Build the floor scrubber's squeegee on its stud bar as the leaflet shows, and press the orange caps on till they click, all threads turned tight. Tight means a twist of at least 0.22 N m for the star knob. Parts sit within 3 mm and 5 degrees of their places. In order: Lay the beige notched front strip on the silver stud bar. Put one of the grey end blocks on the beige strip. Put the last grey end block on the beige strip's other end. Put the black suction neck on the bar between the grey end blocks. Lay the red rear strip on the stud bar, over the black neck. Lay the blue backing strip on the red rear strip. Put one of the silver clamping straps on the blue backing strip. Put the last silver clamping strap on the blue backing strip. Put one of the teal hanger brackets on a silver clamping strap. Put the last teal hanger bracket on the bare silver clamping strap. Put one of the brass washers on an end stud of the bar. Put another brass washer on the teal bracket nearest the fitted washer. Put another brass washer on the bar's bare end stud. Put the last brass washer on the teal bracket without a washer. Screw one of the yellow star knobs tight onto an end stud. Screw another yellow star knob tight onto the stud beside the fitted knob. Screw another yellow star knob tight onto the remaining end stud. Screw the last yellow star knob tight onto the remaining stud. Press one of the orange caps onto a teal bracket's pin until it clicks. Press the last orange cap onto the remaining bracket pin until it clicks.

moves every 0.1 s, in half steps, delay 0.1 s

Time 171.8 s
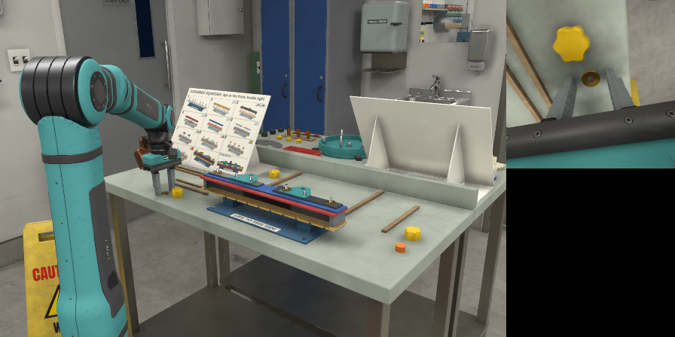C516 R431612575501600500434501425041

R500500497501500502460
hold
hold
R502500499500500500500
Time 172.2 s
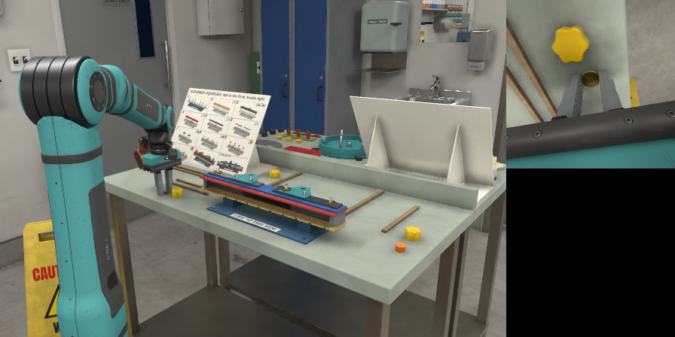C516 R431612575500600501434500425024

hold
hold
R502476499
R505448496
R513408491
